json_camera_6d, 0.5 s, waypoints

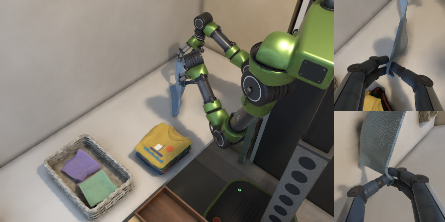R 75 -282 1697, -67 67 32, -61 -25 -75, 0, tips 0 -4 141, 12 4 143, -12 4 144. L 86 -141 1558, -41 29 86, 91 17 38, 0, tips 0 8 143, 12 -9 145, -12 -8 144. Base. Camera 2050, 1 -70 -72
{"right": {"position": [0.075, -0.282, 1.697], "rotation": [0.427, 0.699, -0.573, -0.608, -0.246, -0.754], "gripper": 0.000, "thumb": [0.000, -0.004, 0.141], "index": [0.012, 0.004, 0.143], "middle": [-0.012, 0.004, 0.144]}, "left": {"position": [0.086, -0.141, 1.558], "rotation": [0.035, -0.943, 0.330, 0.910, 0.167, 0.381], "gripper": 0.000, "thumb": [0.000, 0.008, 0.143], "index": [0.012, -0.009, 0.145], "middle": [-0.012, -0.008, 0.144]}, "base": [0.000, 0.000, 0.000]}

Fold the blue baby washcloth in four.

{"right": {"position": [0.115, -0.247, 1.733], "rotation": [0.391, 0.653, -0.648, -0.669, -0.282, -0.688], "gripper": 0.000, "thumb": [0.000, 0.015, 0.129], "index": [0.012, -0.012, 0.135], "middle": [-0.012, -0.013, 0.134]}, "left": {"position": [0.125, -0.105, 1.594], "rotation": [0.059, -0.922, 0.383, 0.893, 0.220, 0.392], "gripper": 0.000, "thumb": [0.000, -0.016, 0.127], "index": [0.012, 0.012, 0.134], "middle": [-0.012, 0.011, 0.134]}, "base": [0.000, 0.000, 0.000]}
